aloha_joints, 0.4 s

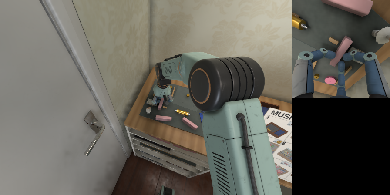R joints -32 47 80 -6 46 -55, 486 315 31, 0 0 -100, 0 100 0, 19, tips 0 -24 132, 11 7 133, -13 8 132. Torso joints 279. Base. Camera 40 236 699, 54 20 -82, 36 -93 0
[-0.555, 0.823, 1.404, -0.102, 0.799, -0.952, 0.14, 0.000, -0.024, 0.132, 0.011, 0.007, 0.133, -0.013, 0.008, 0.132, 0.279, 0.000, 0.000, 0.000]

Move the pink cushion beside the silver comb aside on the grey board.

[-0.555, 0.823, 1.404, -0.102, 0.799, -0.952, 0.09, 0.000, -0.024, 0.132, 0.010, 0.005, 0.133, -0.007, 0.004, 0.132, 0.279, 0.000, 0.000, 0.000]
